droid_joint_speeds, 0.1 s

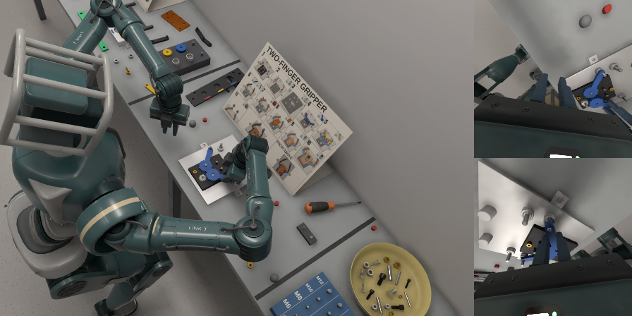R joints 104 43 -110 101 -65 75 -83, 428 -154 846, -20 22 -96, -72 -70 -1, 15. L joints 115 26 -104 118 -71 78 -48, 343 53 905, 0 0 -100, 69 -72 0, 22. Torso joints 279. Base. Camera -42 -629 1995, 39 38 -84, 81 -57 13

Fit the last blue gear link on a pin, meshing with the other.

[-0.04, 0.00, -0.01, 0.00, -0.03, -0.04, -0.01, 1.00, 0.00, 0.00, 0.00, 0.00, 0.00, 0.00, 0.00, 0.80, 0.000, 0.000, 0.000, 0.00]
